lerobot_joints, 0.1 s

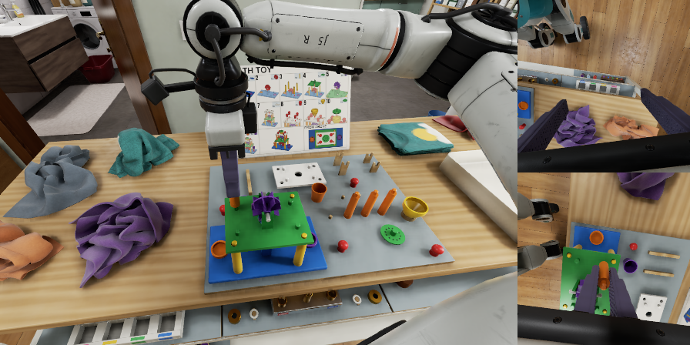R joints 103 31 -89 101 -78 96 -3, 439 -112 207, 0 0 -100, 96 -29 0, 17. L joints 141 67 -103 110 -58 115 -131, 330 329 355, 0 0 -100, 0 100 0, 128. Torso joints 385. Base. Head -24 43. Camera 146 -34 520, 67 -30 -68, -41 -91 0
{"right_j1.pos": 102.7, "right_j2.pos": 31.4, "right_j3.pos": -88.6, "right_j4.pos": 100.7, "right_j5.pos": -77.9, "right_j6.pos": 95.7, "right_j7.pos": -2.9, "right_grip.pos": 13, "left_j1.pos": 141.5, "left_j2.pos": 66.8, "left_j3.pos": -102.6, "left_j4.pos": 110.4, "left_j5.pos": -57.6, "left_j6.pos": 115.0, "left_j7.pos": -131.4, "left_grip.pos": 100, "t1.pos": 385.4, "forward.pos": 0.0, "left.pos": 0.0, "turn_left.pos": 0.0, "pan.pos": -24.1, "tilt.pos": 43.0}

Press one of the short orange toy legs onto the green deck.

{"right_j1.pos": 102.6, "right_j2.pos": 31.4, "right_j3.pos": -88.6, "right_j4.pos": 100.7, "right_j5.pos": -78.0, "right_j6.pos": 95.7, "right_j7.pos": -3.0, "right_grip.pos": 0, "left_j1.pos": 141.5, "left_j2.pos": 66.8, "left_j3.pos": -102.6, "left_j4.pos": 110.4, "left_j5.pos": -57.6, "left_j6.pos": 115.0, "left_j7.pos": -131.3, "left_grip.pos": 100, "t1.pos": 385.4, "forward.pos": -0.1, "left.pos": 0.0, "turn_left.pos": 0.0, "pan.pos": -24.3, "tilt.pos": 43.0}
